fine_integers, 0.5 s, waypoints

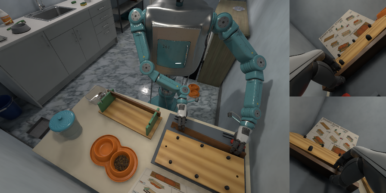R 500 133 45, 54 19 -82, 83 -24 50, 20, tips 15 29 125, 21 65 126, 4 64 125. L 579 403 39, 47 -15 -87, -83 25 -50, 7, tips 15 -35 125, 22 -57 125, 4 -57 125. Base. Camera 924 13 787, -63 -17 -76, -22 97 -3
50028,13319,4482,21648,17925,8322,2022,1457,2934,12465,2084,6472,12572,373,6438,12540,57930,40260,3905,-16571,22265,-5943,707,1524,-3485,12465,2181,-5664,12522,364,-5719,12490,0,0,0

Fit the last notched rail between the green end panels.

50221,13288,3941,21627,17895,8320,2069,1467,2883,12475,2086,6466,12574,370,6431,12543,57906,40254,3932,-16652,22082,-5954,0,1696,-5129,11839,2051,-4735,12188,389,-5350,12333,-8,23,3
